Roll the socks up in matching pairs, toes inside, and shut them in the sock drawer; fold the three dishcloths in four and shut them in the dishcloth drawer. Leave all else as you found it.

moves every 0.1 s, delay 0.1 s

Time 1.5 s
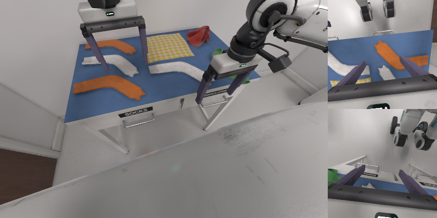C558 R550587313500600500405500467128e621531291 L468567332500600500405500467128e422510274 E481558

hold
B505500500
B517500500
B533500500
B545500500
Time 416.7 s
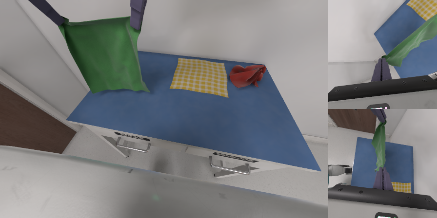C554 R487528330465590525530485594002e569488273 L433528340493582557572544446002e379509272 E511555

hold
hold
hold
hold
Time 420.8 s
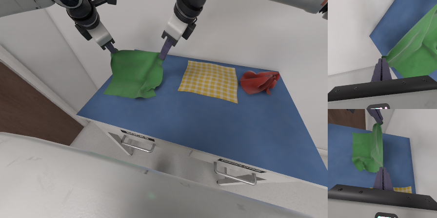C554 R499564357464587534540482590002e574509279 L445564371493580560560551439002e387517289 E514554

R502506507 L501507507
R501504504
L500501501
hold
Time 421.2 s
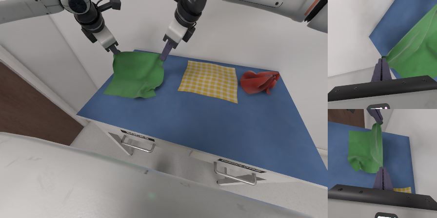C554 R500567360464587534540481590002e573511280 L445567374493580560560551439002e389517290 E514554

L500500500
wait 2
R502503503501500501500 L501503503499499499500
R503506506502500502500 L502506506498497497500e505497504
R503509509502500502500 L502509509497496495500
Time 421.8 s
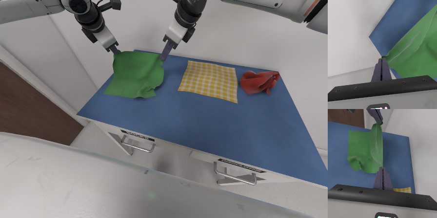C554 R500567361463586535540481589002e574512281 L446567374493580559561550439002e389517291 E514554

R503509510502500502500 L502509510497495495500
R503511510502500502500 L503511511497495495500
R504511511502500502500 L504511511497495494500
R504511511502500502500 L503511510497495494500
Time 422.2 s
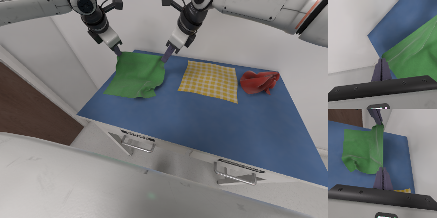C554 R501572365461584537541480589002e575516281 L447572378496584555569542441002e392518294 E514554

R503511510502500502500 L502511510497495495500
R504512510502500502500 L502512510497496496500
R504512510502500501500 L503512510497496496500
R504513510502500501500 L504513510498496496500
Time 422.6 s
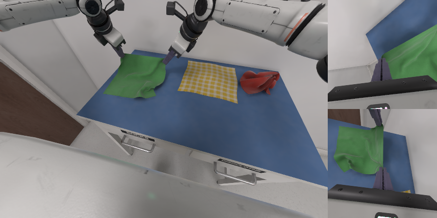C554 R503577370458582539542479588002e575521282 L448577383499587550576533445002e395519297 E514554

R503513510502500502500 L503513510498496496500
R503512510 L503513510498497496500
R503511509501500501500 L503512509498497497500
R503509507502501501500 L502509507499497497500
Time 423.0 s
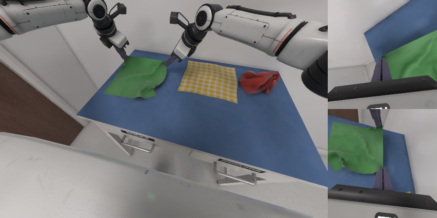C554 R504583374456580541542478588002e574527283 L450583388501589547581526448002e399522300 E514554

R503507505 L502507505499498498500
R502504502
hold
hold
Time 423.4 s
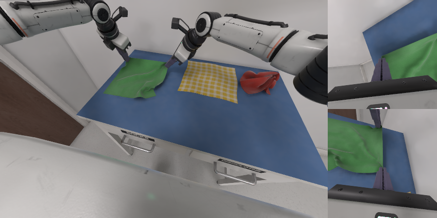C554 R505586377455579543543477587002e574529284 L451586390503589545584523450002e401523301 E514554

hold
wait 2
R501499501
hold
R500500500
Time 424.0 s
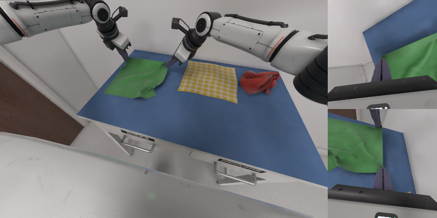C554 R505586377456579543543477587002e574529284 L451586390503589545583523450002e401523301 E514554

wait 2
L500501501500500500510
L500501502500500500516
L500501502
L500502502500499500525
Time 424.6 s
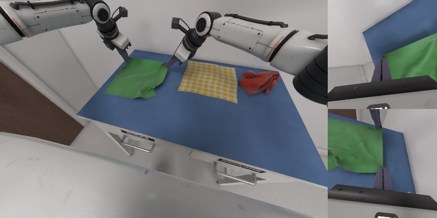C554 R505586377456579543543477587002e574529284 L451586390503589545583523450002e401523302 E514554

L501502502
L502502502500500500510
L501501502
hold
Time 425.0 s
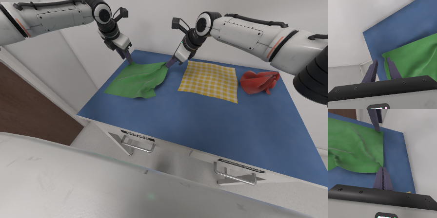C554 R505586377456579543543477587002e574529284 L451587391503589545584523450035e402523302 E514554

L500497500
L500493500500499500500
L500489500500498499500
L500486500499498499500e503491500
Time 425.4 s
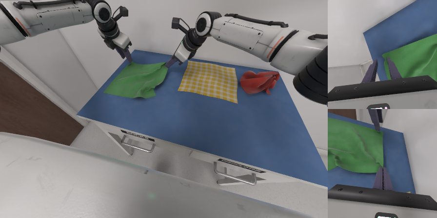C554 R505586377456579543543477587002e574529284 L451585391502589545584523451035e402523302 E514554

Re499496500 L500484500498497499500
L500484500499496499500
L500486500499496499500
L501489500498496499497
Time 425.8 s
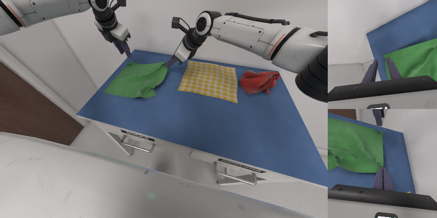C554 R505585377456579543543477587002e574528284 L451578391502590544587520454035e404519302 E514554

L501492499498495499500
L500495498498494498500
L501496496497492497500
L503496494497491497496
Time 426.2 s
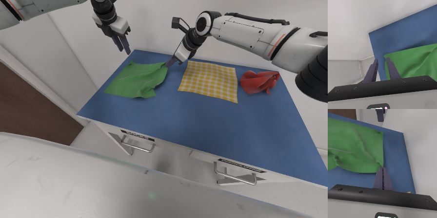C554 R505585377456579543543477587002e574528284 L451575391501591541590517461032e406518303 E514554

L504496491496490497500
L503497489496488497497
L504497488495487497500
L505497486495487496497
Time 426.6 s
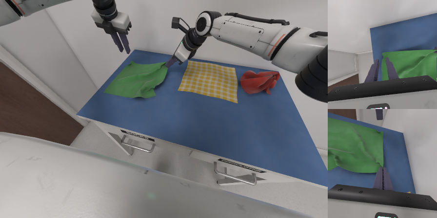C554 R505585377456579543543477587002e574528284 L452573387499593536596510475025e407517304 E514554

L506497485495486496500
L506498484494485495500
L507498483494485495500e503494500
L507498483494485496495
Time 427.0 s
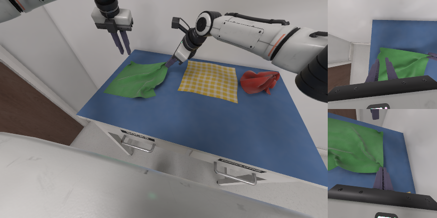C554 R505585377456579543543477587002e574528284 L455572380499596528600502496022e409516304 E514554

L507498482494484495500
L507498482494484495500
L507498482494485495500
L508498483494485495495
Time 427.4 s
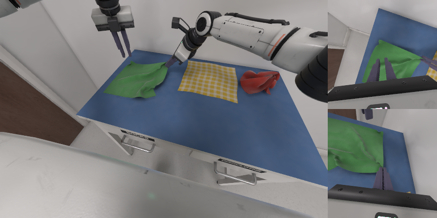C554 R505585377456579543543477587002e574528284 L458571372500598519598496521017e409514304 E514554

L508499483494485496500
L508500483494486496500
L508500484494487496500
L508500485495487496497
